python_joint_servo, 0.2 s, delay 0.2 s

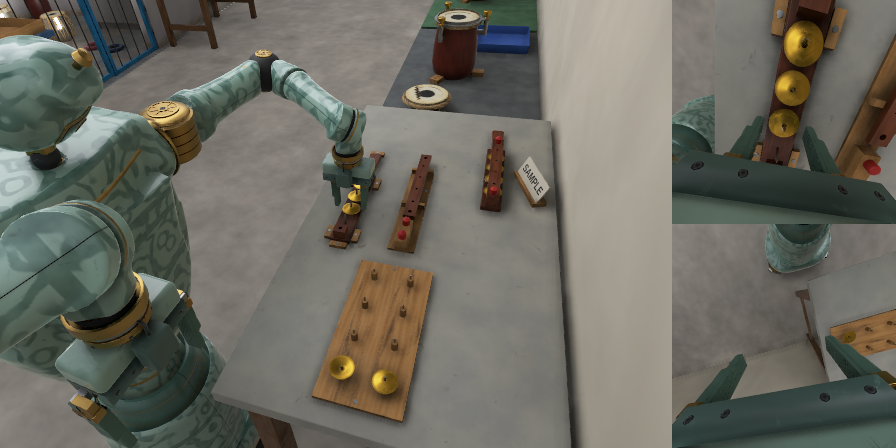R joints 141 45 -99 116 -97 117 -149, 410 -182 272, 0 0 -100, 0 100 0, 110. L joints 99 88 -94 120 117 -101 -23, 393 426 43, 0 1 -100, 100 6 0, 55. Torso joints 234. Base. Camera 706 -316 713, -32 66 -68, 92 37 -7
right.servo_j([2.467, 0.785, -1.728, 2.019, -1.689, 2.045, -2.606])
right.gripper.move(0.110)
left.servo_j([1.722, 1.543, -1.638, 2.103, 2.037, -1.757, -0.403])
left.gripper.move(0.055)
torso.move(0.234)
base.move(0.000, 0.000, 0.000)

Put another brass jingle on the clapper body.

right.servo_j([2.466, 0.785, -1.729, 2.018, -1.690, 2.045, -2.607])
left.servo_j([1.818, 1.386, -1.591, 2.144, 2.196, -1.923, -0.132])
